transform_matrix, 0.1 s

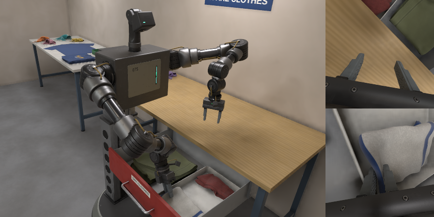R 440 -93 48, 45 -5 -89, 89 -8 46, 17. L 380 281 317, 0 0 -100, -91 -42 0, 66. Base. Camera 1052 -775 968, -64 63 -44, 69 72 4
right matrix: 0.094 0.886 0.454 0.440 0.996 -0.082 -0.046 -0.093 -0.003 0.456 -0.890 0.048; gripper: 0.017
left matrix: 0.416 -0.909 0.003 0.380 -0.909 -0.416 0.002 0.281 0.000 -0.003 -1.000 0.317; gripper: 0.066
base: 0.000 0.000 0.000

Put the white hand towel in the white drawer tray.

right matrix: 0.094 0.898 0.430 0.439 0.996 -0.086 -0.038 -0.093 0.003 0.432 -0.902 0.048; gripper: 0.026
